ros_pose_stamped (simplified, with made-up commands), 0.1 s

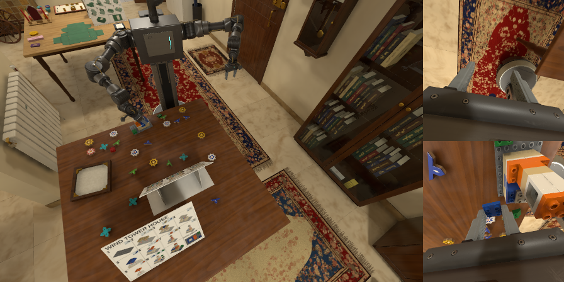R 582 -274 117, -13 33 -94, -93 -36 0, 31. L 407 500 212, 0 0 -100, 14 -99 0, 70. Base. Camera 1540 -151 1156, -50 23 -83, 36 93 5
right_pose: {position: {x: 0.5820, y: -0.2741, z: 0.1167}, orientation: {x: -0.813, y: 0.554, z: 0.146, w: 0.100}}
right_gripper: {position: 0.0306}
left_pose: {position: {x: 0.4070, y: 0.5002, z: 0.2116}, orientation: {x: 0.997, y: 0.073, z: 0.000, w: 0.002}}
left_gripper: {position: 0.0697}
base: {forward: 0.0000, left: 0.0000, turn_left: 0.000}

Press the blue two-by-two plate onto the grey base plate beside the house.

right_pose: {position: {x: 0.5964, y: -0.3259, z: 0.1232}, orientation: {x: -0.812, y: 0.557, z: 0.145, w: 0.098}}
right_gripper: {position: 0.0000}
